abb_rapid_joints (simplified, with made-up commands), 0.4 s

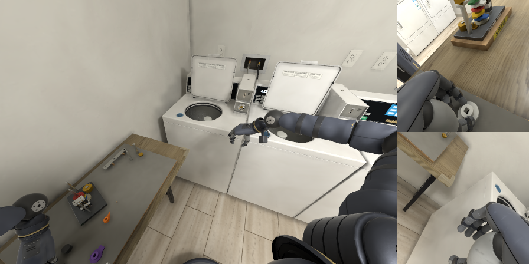R joints 102 80 -118 100 104 -36 -35, 518 -398 1013, 11 -7 -99, 73 68 3, 39, tips 15 19 125, 21 74 126, 4 74 125, -12 74 122, -28 76 110. L joints 72 64 -105 91 95 -97 -136, 345 439 890, -5 26 -96, 98 20 0, 9, tips 16 -31 124, 15 -66 125, 6 -43 70, -10 -40 63, -21 -39 56. Torso joints 788. Base. Camera 130 -30 1508, 71 -27 -65, -35 -94 0
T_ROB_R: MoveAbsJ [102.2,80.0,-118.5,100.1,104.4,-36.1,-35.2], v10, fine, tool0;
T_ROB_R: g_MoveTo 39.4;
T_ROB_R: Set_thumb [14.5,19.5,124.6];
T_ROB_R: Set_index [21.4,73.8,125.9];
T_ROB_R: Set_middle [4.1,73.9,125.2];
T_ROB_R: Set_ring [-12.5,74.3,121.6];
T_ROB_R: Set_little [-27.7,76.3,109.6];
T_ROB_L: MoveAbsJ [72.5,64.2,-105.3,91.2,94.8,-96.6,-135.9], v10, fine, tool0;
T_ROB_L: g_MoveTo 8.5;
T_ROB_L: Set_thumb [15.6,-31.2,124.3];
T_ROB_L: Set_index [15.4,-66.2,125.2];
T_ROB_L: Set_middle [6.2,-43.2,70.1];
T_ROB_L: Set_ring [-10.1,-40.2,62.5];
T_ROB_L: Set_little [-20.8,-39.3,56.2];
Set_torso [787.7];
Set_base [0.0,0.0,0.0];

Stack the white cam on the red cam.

T_ROB_R: MoveAbsJ [102.0,79.8,-118.5,99.9,104.6,-35.9,-35.3], v10, fine, tool0;
T_ROB_R: g_MoveTo 39.5;
T_ROB_R: Set_thumb [14.7,19.5,124.9];
T_ROB_R: Set_index [21.4,74.5,125.9];
T_ROB_R: Set_middle [4.2,74.0,125.1];
T_ROB_R: Set_ring [-12.4,74.1,121.6];
T_ROB_R: Set_little [-27.7,76.5,109.5];
T_ROB_L: MoveAbsJ [75.0,64.2,-104.5,88.3,100.8,-97.5,-131.2], v60, fine, tool0;
T_ROB_L: g_MoveTo 0.0;
T_ROB_L: Set_thumb [15.7,-36.5,122.2];
T_ROB_L: Set_index [16.5,-60.5,123.3];
T_ROB_L: Set_middle [6.3,-43.3,65.1];
T_ROB_L: Set_ring [-10.0,-40.2,58.4];
T_ROB_L: Set_little [-20.8,-39.8,53.2];
Set_torso [788.8];
